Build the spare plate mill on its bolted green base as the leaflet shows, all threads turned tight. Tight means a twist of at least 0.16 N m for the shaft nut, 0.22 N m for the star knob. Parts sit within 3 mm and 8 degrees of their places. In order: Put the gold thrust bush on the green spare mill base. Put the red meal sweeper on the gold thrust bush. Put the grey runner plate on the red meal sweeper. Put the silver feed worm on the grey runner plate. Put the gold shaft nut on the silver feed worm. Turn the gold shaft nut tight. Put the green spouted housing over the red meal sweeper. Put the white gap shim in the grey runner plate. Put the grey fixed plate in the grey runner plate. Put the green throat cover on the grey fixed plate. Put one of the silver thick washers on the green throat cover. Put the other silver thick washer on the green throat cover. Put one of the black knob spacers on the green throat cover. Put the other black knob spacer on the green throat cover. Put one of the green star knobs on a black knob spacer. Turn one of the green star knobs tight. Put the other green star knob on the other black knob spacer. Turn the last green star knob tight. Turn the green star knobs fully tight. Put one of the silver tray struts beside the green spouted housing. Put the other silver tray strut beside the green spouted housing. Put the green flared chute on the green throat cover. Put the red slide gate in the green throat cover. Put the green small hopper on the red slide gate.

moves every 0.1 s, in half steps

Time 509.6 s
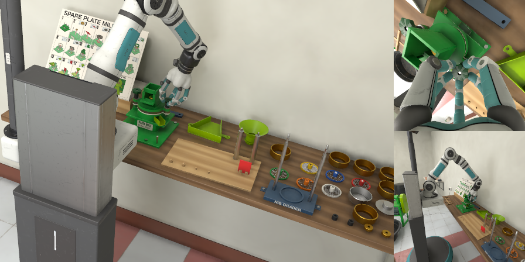C532 R503746688469595505573527438031t500476647i523492647m514520646r487518646l479494646e475622621

Ri479507489m488483490r513483489l518506489
Rm489484490
Rl517505490
Rr512484490
Rl517504490
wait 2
R501500498
R501502498
hold
Rt500516492i479508488m489482489r514482488l520505488
Rt500518490i476509486m488480487r515480486l523506486
Rt500520489i474509484m486478485r516478484l525507484
R501502498500510500500
R501500498497528500500
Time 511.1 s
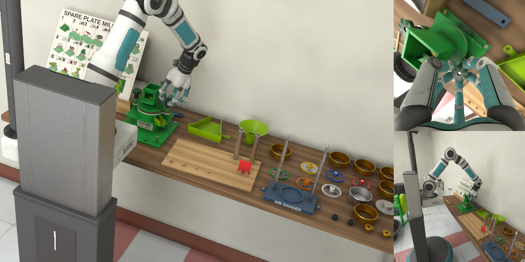C532 R503746688469595506572528436030t500477646i522492646m514520646r487517646l479494646e476622621

R500500497496542502500r516479484l525506484
R503500497496548502500i475512484r515478484l525504484
R503500497496548502500i476514485m483481486r513477485l525502485
R503500497497548500500i477516484r510476485l526499485
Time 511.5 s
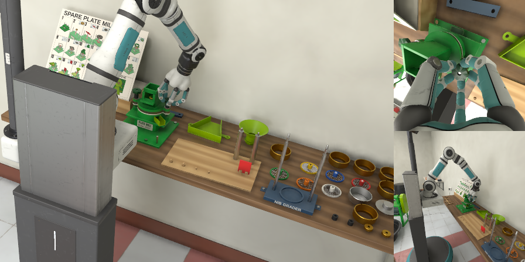C532 R503746688470595512548526416030t500477647i521487646m518516646r492519645l479498645e475621619

R503500497496550502500i477518485m480484486r509475486l526497486
R503500497496554502500i477519484m479484486r508475486l526496486
R503500497496544502500
R503500497499524502500i478522484m478486486r506474486l527494486
